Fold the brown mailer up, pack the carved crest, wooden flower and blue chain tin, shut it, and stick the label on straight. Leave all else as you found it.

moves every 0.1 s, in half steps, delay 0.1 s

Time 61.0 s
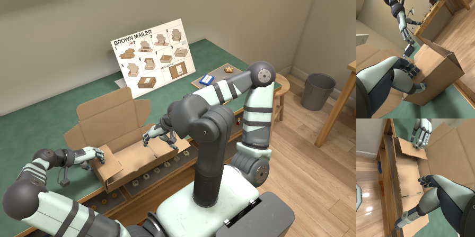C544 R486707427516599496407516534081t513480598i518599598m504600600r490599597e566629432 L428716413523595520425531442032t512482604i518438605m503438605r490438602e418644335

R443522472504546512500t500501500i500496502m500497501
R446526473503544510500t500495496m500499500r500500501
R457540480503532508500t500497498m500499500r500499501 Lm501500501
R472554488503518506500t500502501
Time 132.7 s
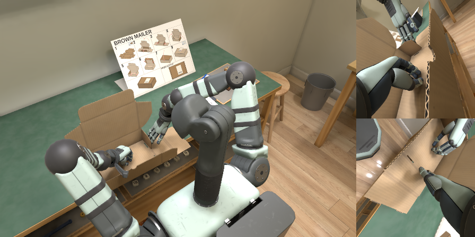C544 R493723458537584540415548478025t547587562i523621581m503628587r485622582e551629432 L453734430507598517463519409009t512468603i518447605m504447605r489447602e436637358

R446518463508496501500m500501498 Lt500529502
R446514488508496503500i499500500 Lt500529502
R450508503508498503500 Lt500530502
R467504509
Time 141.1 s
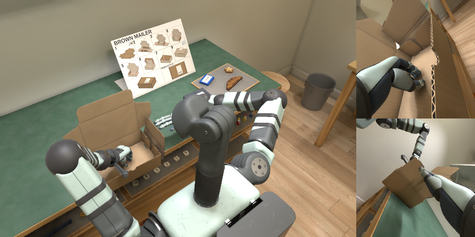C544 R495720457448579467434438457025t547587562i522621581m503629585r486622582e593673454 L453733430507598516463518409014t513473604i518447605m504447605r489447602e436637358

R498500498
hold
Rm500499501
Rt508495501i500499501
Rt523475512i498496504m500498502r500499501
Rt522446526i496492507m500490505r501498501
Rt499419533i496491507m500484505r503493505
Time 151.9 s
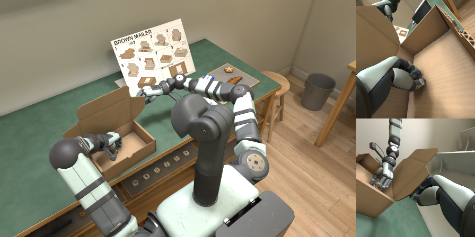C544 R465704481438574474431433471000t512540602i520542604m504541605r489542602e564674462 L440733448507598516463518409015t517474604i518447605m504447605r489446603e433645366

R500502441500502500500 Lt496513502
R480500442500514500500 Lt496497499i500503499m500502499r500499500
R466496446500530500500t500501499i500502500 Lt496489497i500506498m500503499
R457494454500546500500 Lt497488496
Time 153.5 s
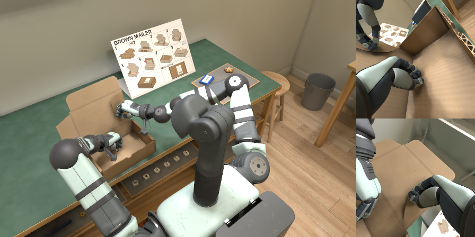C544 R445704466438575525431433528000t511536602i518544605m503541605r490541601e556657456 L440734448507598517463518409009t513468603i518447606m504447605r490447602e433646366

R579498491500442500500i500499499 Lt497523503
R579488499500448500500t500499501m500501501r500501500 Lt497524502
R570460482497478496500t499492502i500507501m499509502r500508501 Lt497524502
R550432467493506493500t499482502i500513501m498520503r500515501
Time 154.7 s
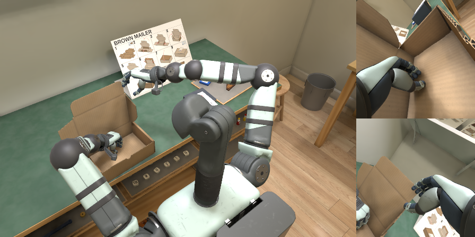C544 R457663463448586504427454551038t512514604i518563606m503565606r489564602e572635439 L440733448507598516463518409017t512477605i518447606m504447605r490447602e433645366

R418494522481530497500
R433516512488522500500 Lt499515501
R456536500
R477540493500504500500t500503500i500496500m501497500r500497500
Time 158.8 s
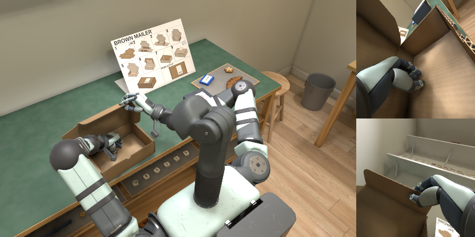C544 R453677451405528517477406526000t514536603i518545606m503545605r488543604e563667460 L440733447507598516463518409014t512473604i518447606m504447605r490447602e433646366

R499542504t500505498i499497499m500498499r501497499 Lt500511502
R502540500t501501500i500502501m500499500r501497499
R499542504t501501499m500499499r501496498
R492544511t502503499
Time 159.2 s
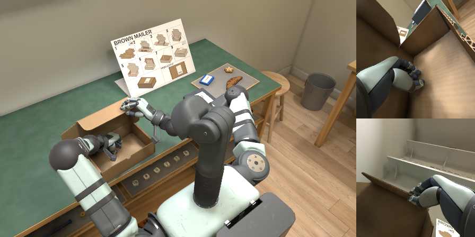C544 R453682451404523518481404522003t512532604i518546606m502548606r488550606e559675462 L440733447507598516463518409014t513473604i518447606m504447605r490447602e433646366

R484544516t502503499i500501500r501493497
R482544519t502502498i500503499m500496497r502490496
R482548519t502499499i500508500m500498497r502490495
R480548519t503502499i500507500m501492496r502484494
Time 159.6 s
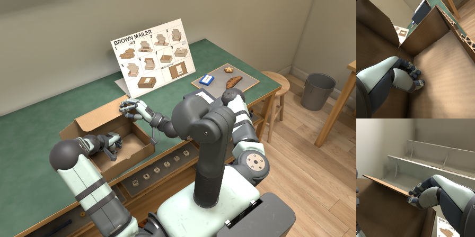C544 R451687454404522518482404522010t512528604i518546606m502555607r488561607e556678463 L440733447507598516463518409014t512474604i518447606m504447605r490447602e433646366

R480546519t503500499i500506499m501493495r502484493
R482532515t501495500i500505499m501501498r501495495
R489518508t499489501i500507499m500510501r501503496 Lt500510503
R497504496t499487501i500510500m500514502r500510498
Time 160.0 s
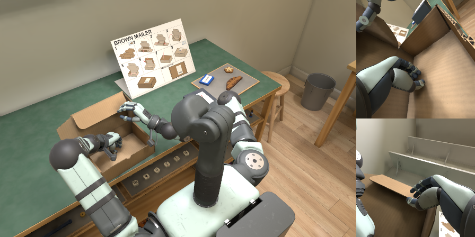C544 R448694458405524518480405523014t514526604i518554605m503551603r490551601e553682463 L440733447507598516463517409015t513474604i518447606m504447605r490447602e433645366

R512482482t499487501i500511500m500514502r501509499
R519462475t499490500i500509500m500510501r500513499 Lt500510502
R515450480t500494500r500511499
R505446491t500498500r500509500
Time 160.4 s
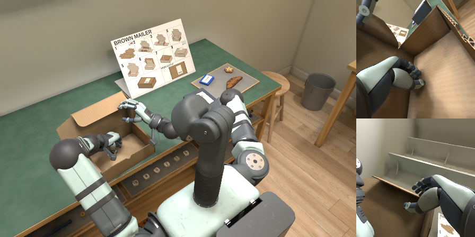C544 R451689454405525517480405523041t513512605i518566605m503566605r490563599e555679463 L440733447507598516463518409014t513474605i518447606m504447605r490447602e433645366

R493444507 Lt499510501
R497448507499498496500t500506500i500497500m500497500r500500503
R533466479494494487500t500509500i500494500m501494500r499493503
R570488454488488475500t500512500i500490500m500490500r499489503 Lt499510501
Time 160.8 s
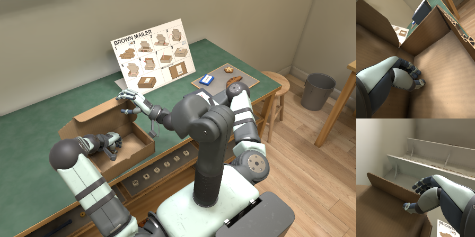C544 R451678454405527516478405524040t513513605i518566605m503566605r490569600e560670461 L440733447507598516463518409014t513474605i518447606m504447605r490447602e433645366

R587510443485486464500t500511500i500489500m500489500r500488501
R574524453484486462500t500501500i500498500m500499500r500492500e615464455
R543520474490492475500t501511497i499493498m500497499r500493500 Lt499510501
Rt499500500i500498500m500498500r500499500
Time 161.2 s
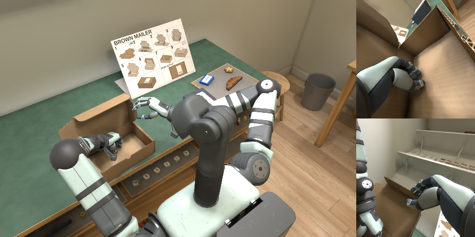C544 R468680444413548504455416530022t513523605i518557605m503557605r490557602e583660454 L440733447507598516463517409014t512474604i518447606m504447605r490447602e433645366

Rt500500499i500499500m500499500r500497500
Rt501509497i500494499m500496499
Rt500499501i500499500m500498500
Rt500503499i500497499m500498499
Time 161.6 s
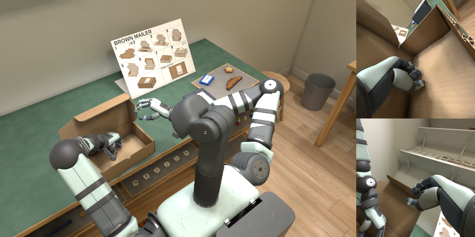C544 R468681444414550504453417530012t513529603i518552605m503554605r490554602e586660453 L440733447507598516463517409015t513474604i518447606m504447605r490447602e433645366

R500500498t499493502i500503501m500501501
Rt500499500i500501500m501500500 Lt500509502
Rt501510498i500495499m500497500
R498500498t502520493i499489497m500494498
Rt500497501i500502501m499500500
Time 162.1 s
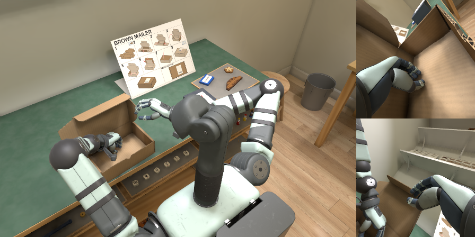C544 R468681444414550504453417530008t513531603i518551604m503552605r490553602e586660453 L440733447507598516463517409014t513474604i518447606m504447605r490447602e433645366

Rt499491503i500504502m500502501 Lt500509502
R498516498502494486500 L497496490
R499538496503484467500 L492466487500502500500t500508502i500502500m500501500r500501500
R501550496506480457500 L478438477506504497500t500499501i500506500m500504500r500505500
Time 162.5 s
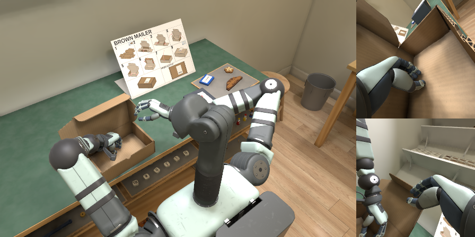C544 R468684444417556501446420527013t513527605i517552606m503553605r490553602e586659452 L439733447507599515463516409019t513479605i518447606m504447605r490447602e433645366

R501552494507480452500 L465426465510506497500t500490499i500507500m500505500r500506500
R497554494507478452500 L449430453510508497500t500489499i500507500m500505500r500506500
R492554497508476454500 L437436444511508494500t500490499i500507499m500505500r500506500
R480550503510472460500 L433448439515508490500m500505500r500506500
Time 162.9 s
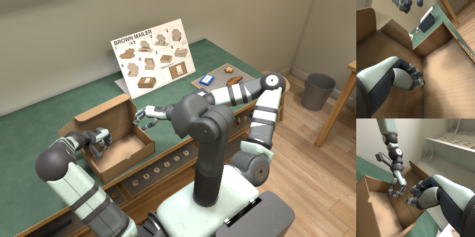C544 R468696443441580493419442513014t513526605i517552606m503553605r490553602e584650448 L431718439510597521459523412006t513472605i518454606m504452605r490453603e430639354

R467544507515468464500 L430458435521508489500t500494500m500505500
R459540508516464467500 L425468430524508486500t500495500m500504500
R455538508516462471500 L423478428526508484500t500493498i500504499m500502499
R452544505514470474500 L422480434526506484500t502482492i499510496m500505497
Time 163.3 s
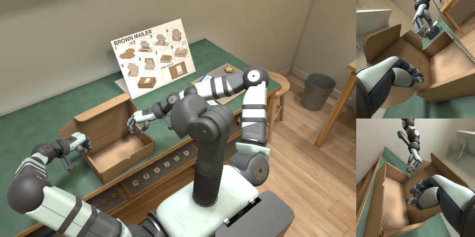C544 R462706445466594491407465487014t513526605i517552606m503553605r490553602e569644448 L416709426520592535457540419000t513466605i518457605m504458606r490458603e421642337

R449552499511480478500 L419480443526504486500t502485494i499509497m500504498
R448564487508500483500 L416478466526500486500t501494497i499505498m500502499
R449574479505516489500 L414478494524494486500t501498499i499503499m500501500
R456578478501520496500 L434484530517492490500t501499499i500503499
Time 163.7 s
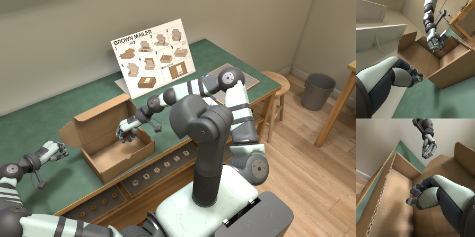C544 R451719444482598495405481477014t513526605i517552606m503553605r490553602e549644447 L398705416529581551461559430000t512464604i518458605m503459605r490458603e410656324

R467576480500516500500 L464492562t501497499
R484564486500508500500 L496496571502500500500
R495550493 L516498558
R499530496 L530498538
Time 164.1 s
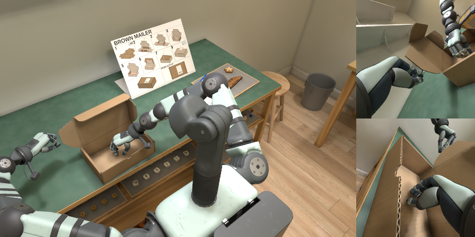C544 R444734440483598497403483486014t513526605i517552606m503553605r490553602e536650447 L391703428531577556464564432000t512466604i518459605m503459605r490458603e406668332

L540498523
L543504492502502498500i500501500
L548506455506506497500e503478449
L550504442506508497500
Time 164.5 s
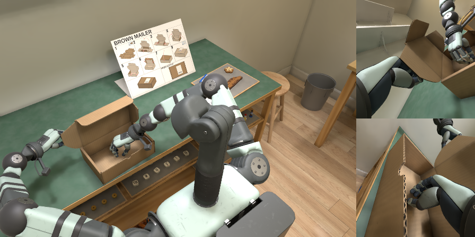C544 R444734440482598498403482486013t512527604i517552606m503553605r490553602e535651447 L400703430532576557464565433000t512465604i518458605m503459605r490458603e407665335

L556504452504510499500t501495498i499503499
Rt500498501 L559502475500504500500t502483493i499510496m501504498
L562500495500494500500t504472485i498516492m501507496
Rt498498500 L561496514498480500500t505469482i497518490m501508495
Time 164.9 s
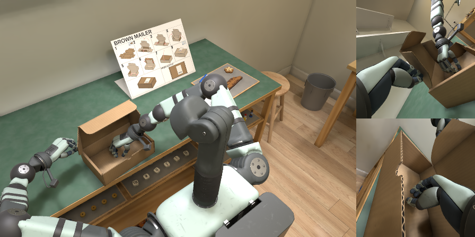C544 R444734440483598498403483485014t514527604i517552606m503553605r490553602e534651447 L410704422534574558463567436000t512463603i519460605m504459605r490458603e409660325

L555496529498464500500t505474485i497514492
Rt497497500 L548496540498450500500t505476486
L543498544498440500500t505476485
R504518501t497497501 L531498550498436502500t504483490i500509496m497506497
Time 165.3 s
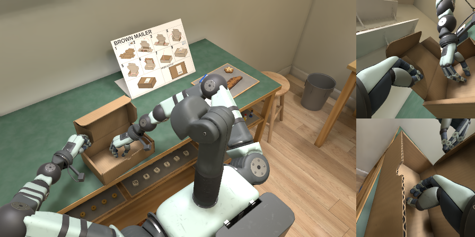C544 R444734440483598497403483485013t514527604i517552606m503553605r490553602e534651447 L420703428516574565483567427000t512460602i517462604m506458605r490458603e414650323

L516500554498436502500t503491495i501504499m497503499
Rt497496502 L504500554500444502500t503500498i503499500m497500500
Rt497495502 L495500549500458502500t504503500i505497502m499499501
Rt497494502 L488498542502472502500t502503500
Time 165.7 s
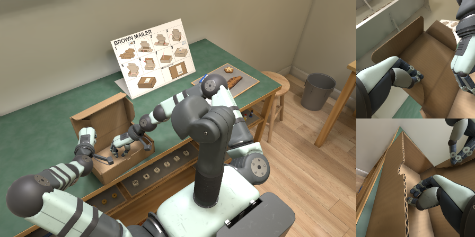C544 R444734440482598497403482485012t513529603i517552606m503553605r490553602e534651447 L423703438488575565514566426000t510461601i519462604m503458605r490458603e422640335

Rt497493502 L485498535502482500500t502502500
Rt496492502 L489500520i501498501
Rt497491502 Lm500499500
Rt497490502 L505502479498512500500
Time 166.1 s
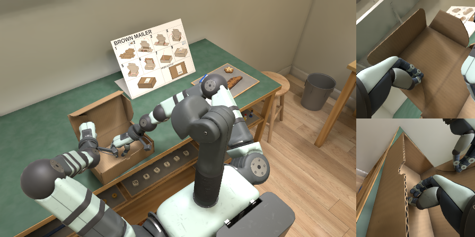C544 R444734440482598497403482485011t513529604i517552606m503553605r490553602e534651447 L420703444481574564522567429000t512463601i520458605m502458606r490459602e427637343

Rt497490502 L517500447498532500500
Rt497489502 L510500426500550500500
Rt497488502 L491500421502562498500t501499500i499501500m501500500
L484500444502548500500t502487495i498508497m501504498
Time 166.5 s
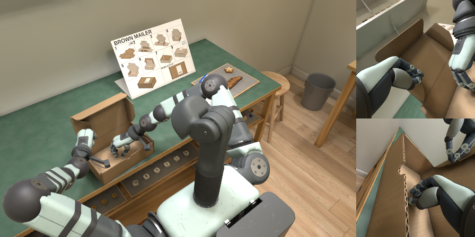C544 R444734440482598497403482486012t512529604i517552606m503553605r490553602e534651447 L422703433498575566503566425000t512463601i520458606m502458606r490458603e421640332

Rt497488502 L495500477502522500500t504478489i498514494m501507496
Rt498488502 L504500497500506500500t503487494i499508497m501505498
Lt502497498i501502499m501502499
Lt503504501i505497502m501501500
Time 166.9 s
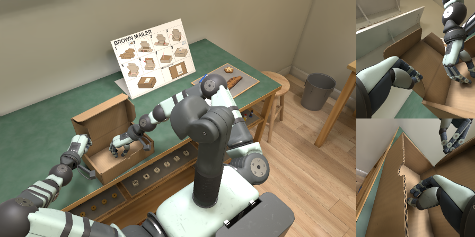C544 R444734440482598497403482485013t513528604i517552606m503553605r490553602e534651447 L421703428508574566491567426000t510460601i517462604m503458606r490458603e417645323

L500500500t501504500
Rt498487502 Lt500503500
hold
Rt498486502
L497500478496502501500t500503501i501498501m500498500r500498500
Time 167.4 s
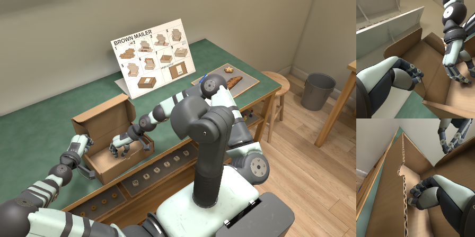C544 R444734440482598498403482486013t513527604i517552606m503553605r490553602e534651447 L421703427508574566491567426000t512463600i521458605m503459605r490458603e417645323

L488498445492506501500t500510502i500491502m500492501r500493500
R512498502 L482496420490506501500t499517502i501485502m500482502r500485500
R519462507e528482500 L483500408486502502500t500517502i499485501m500488500r500487500
R534430513501498504500t498484501i500504500m500503500r500503500 L488506405484496500500t500511501i499488500m500490499r500492499e548456457
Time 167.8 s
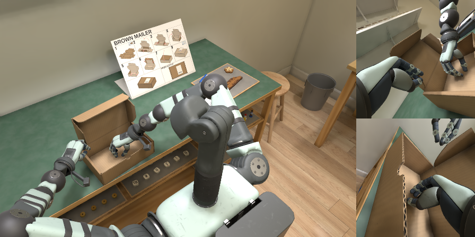C544 R444734440483598497403483485016t512524605i517552606m503553605r490553602e535651447 L418703417510577563489563423006t512471602i521452607m503451606r490452602e419644314

R555414516499494508500t501498499i500506500m500506500r500506500 L492506400484492500500i499495499r500495500e576418521
R574418520499492508500t502505499m500505500 L493504396484488502500t500501501i499496498e583412561
R584426524499494508500t502508499 L491506394482486503500i499497498e573434560
R594440523499500506500t501506499 L487508393482486503500t501499501i499498499e555458545
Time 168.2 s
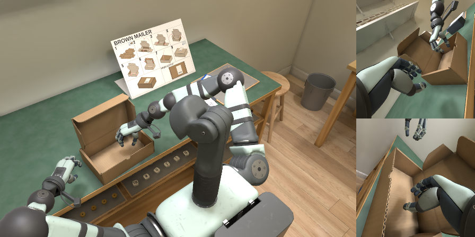C544 R454718443479598497404479483031t511514606i518557606m503558605r490558602e551644447 L415705396506584554493554416027t512481603i520443607m503442605r490442602e433630313

R606462519499508504500 L486508391484486502500e540474539
R614478520500514502500 L490506413488490502500t501499501i499500500e525484533
R620488521500518502500 L498502456492496501500e509494521
R618490521500520502500 Li499500499
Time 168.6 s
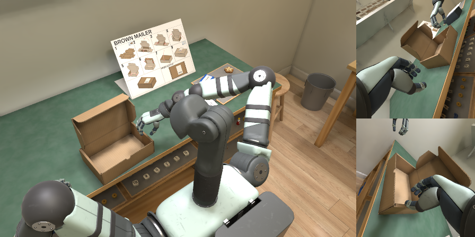C544 R476709448475597497404475487026t512520605i518558606m503559606r490559602e576642445 L413707374500589545501545411027t512481604i519441606m503442605r490441602e443624320

R618492521500520500500e636574476
R612494518500520500500e630618488
R602494518500518500500e605652499
R593492517500516500500e568654498
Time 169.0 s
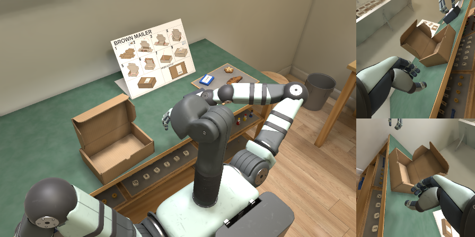C544 R500707453473596501404473501026t512520605i518558606m503559606r490559602e605658440 L413707373500590544501544410027t513480605i518441605m503442605r490441602e443623321

R602494520500518498500
R608494519500520498500
R576496511500514498500
R535498503
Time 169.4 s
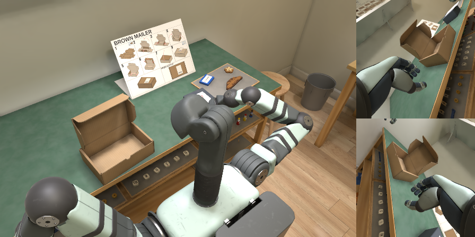C544 R521706457472596504405472513026t512520605i518558606m503559606r490559602e617691438 L413707373500590543501543410027t513480605i518441605m503442605r490441602e443623322

R506498501500502498500
L498502498
hold
B502495501
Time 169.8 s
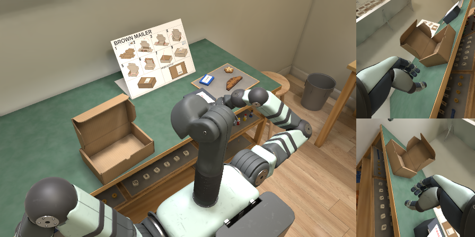C544 R525706457472596504405472515026t512520605i518558606m503559606r490559602e618695437 L413707373500590544501543410027t513480605i518441605m503442605r490441602e443623322

B505485503
B508474506
B512463509
B515454511
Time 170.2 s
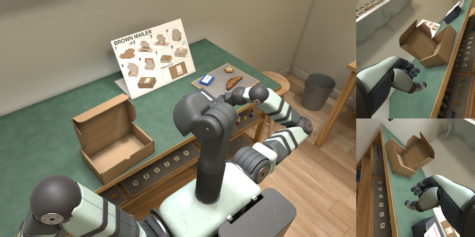C544 R527705462473596505405473515026t512520605i518558606m503559606r490559602e620695443 L415707376500590544502544410027t513480605i518441605m503442605r490441602e446623326

B518446513
B519442514
B521438515
B521436515
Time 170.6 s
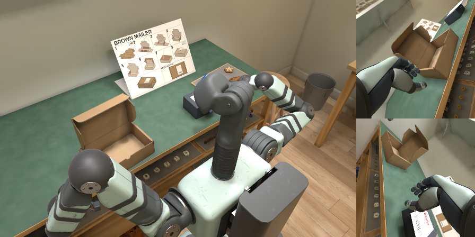C544 R536706481472596503405472511026t512520605i518558606m503559606r490559602e629695465 L427707392498590544505544410027t513480605i518441605m503442605r490441602e460623342

B521437515
B520440515
B518447513
B515454511
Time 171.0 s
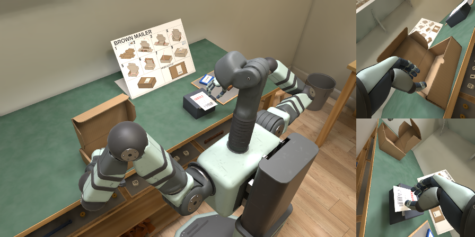C544 R546706505472596502404472507026t512520605i518558606m503559606r490559602e639695493 L441707411496590543509543410027t513480605i518441605m503442605r490441602e476623362

B512461509
B509472507
B506484504
B502494501
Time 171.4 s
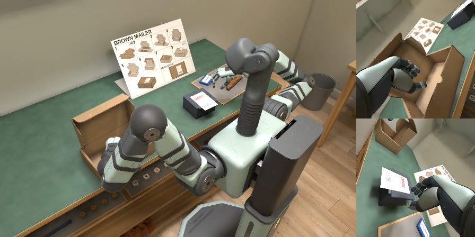C544 R551706520472596501404472504026t512520605i518558606m503559606r490559602e645695511 L450707423495590543511543411027t513480605i518441605m503442605r490441602e485623375

hold
hold
hold
hold
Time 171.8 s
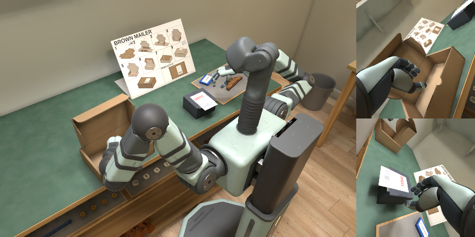C544 R551706521472596501404472504026t512520605i518558606m503559606r490559602e646695512 L450707423495590543512544411027t513480605i518441605m503442605r490441602e486623376

hold
hold
hold
R516506544499506494500t500498500i500502500m500502500r500501500 L465500469497494492500t500502500i500498501m500497500r500497500e481508511
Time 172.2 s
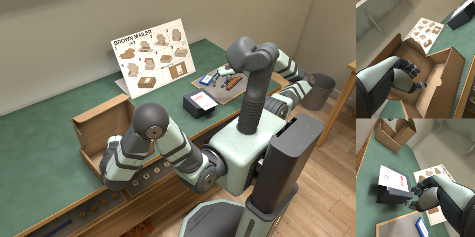C544 R552706521472596501404472504026t512520605i518558606m503559606r490559602e646695512 L450707424495590543512543411027t513480605i518441605m503442605r490441602e486623376

R531512591498512488500t500495500i500505500m500505500r500505500e504472499 L431502439492486487500t500506500i500494501m500494500r500493500e466518503
R536516612498516486500t500491500i500508500m500508500r500508500e502462502 L415504425490484483500t500509500i500491500m500491500r500490500
R536516610498516486500t500489500i500510500m500510500r500511500 L415504425490484483500t500511500i500490500m500489500r500489500
R540514609498516486500t500488500i500511500m500511500r500511500 L415506427490482483500t500512500i500489500m500489500r500489500
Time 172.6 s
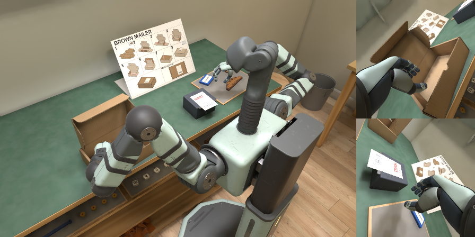C544 R557708537479598501403479511034t512516605i518563606m503563606r489563602e646690512 L439707414499592539521538410036t512485605i518436606m503436605r490436603e481626375

R540516609498516484500t500488500i500512500m500512500r500512500 L419512439490482483500t500512500i500489500m500488500r500489500
R538518612498516484500t500488500i500512500m500512500r500512500 L423524471491480481500
R538518612500516484500t500489500i500511500m500511500r500510500 L430540508495478480500
R538518612500516486500i500507499r500507500 L445552538497474480500
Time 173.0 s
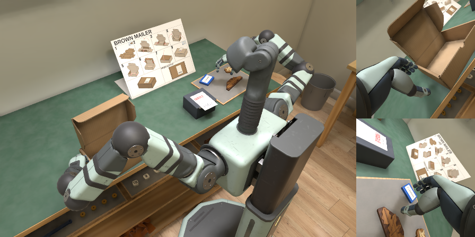C544 R565712560489599500403489522062t512502605i518577606m503577606r489577602e641681516 L422710402507594532538527411063t512498605i518423606m503423605r489423603e473633369

R538520610500514486500 L461558552499474480500i500499500
R534528596501512490500 L484558557500474484500
R530538581501510494500 L506552554500478488500
R528550567501508496500 L518528540499486492500
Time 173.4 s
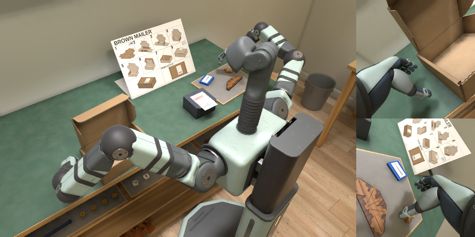C544 R572717583499600500405499532076t512495605i518583605m503584606r489584602e630671521 L413722412515593533557520420066t512500605i518422606m503421605r489421603e465640374

R524552555502506498500 L520506527
R515534532 L525496535500502500500
R506510511 L533498546500506502500
R500498500 L536498551500506502500
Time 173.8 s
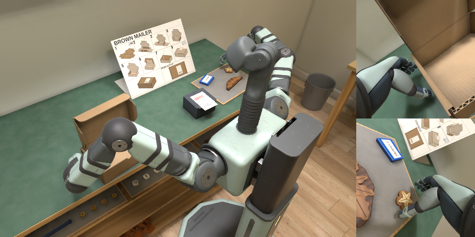C544 R577727595500600500407500536077t512495605i518584605m503584606r489584602e622671525 L417726421517593534562517423066t512500605i517421606m503421605r489421603e465638380

L536498553500506500500
L536498553500506500500
L538500555500506500500
L536500553502506500500
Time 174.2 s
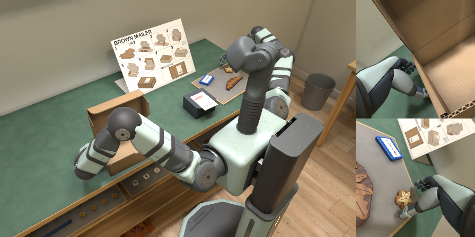C544 R577727595500600500407500536077t512495605i518584605m503584606r489584602e622671525 L424726432518593533558517421066t512500605i517421606m503421605r489421603e468636387

L531498546502506500500t500498500i500501500m500501500
L499490508500504500500t501493501i500504501m500502500
L469480470500504502500t501487501i500507501m500504500r500505500
L468462448499508508500t501476498i500513500m500508499
